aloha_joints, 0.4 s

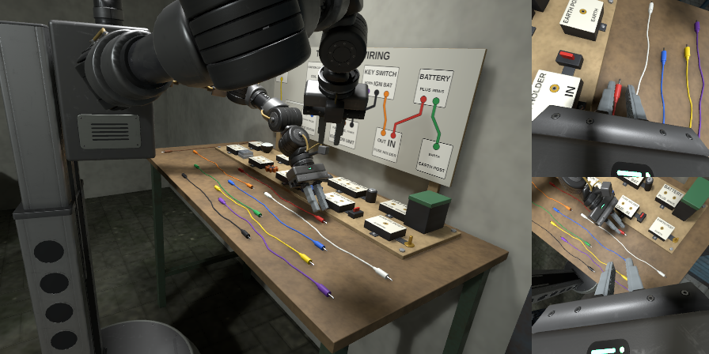R joints 120 72 -97 120 -71 24 88, 466 -345 274, 27 46 -85, 87 -50 0, 20. L joints 84 -3 -108 74 -28 -1 89, 558 -194 42, 14 -68 -72, -98 -21 0, 20. Torso joints 739. Base. Camera 102 -934 415, 34 88 -33, 94 -34 6
[1.459, -0.057, -1.882, 1.289, -0.481, -0.016, 1.557, 0.18, 2.096, 1.250, -1.689, 2.095, -1.235, 0.410, 1.534, 0.18, 0.739, 0.000, 0.000, 0.000]

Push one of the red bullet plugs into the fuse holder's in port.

[1.415, -0.064, -1.897, 1.251, -0.457, -0.017, 1.519, 0.18, 2.096, 1.250, -1.689, 2.095, -1.234, 0.410, 1.533, 0.18, 0.739, 0.000, 0.000, 0.000]
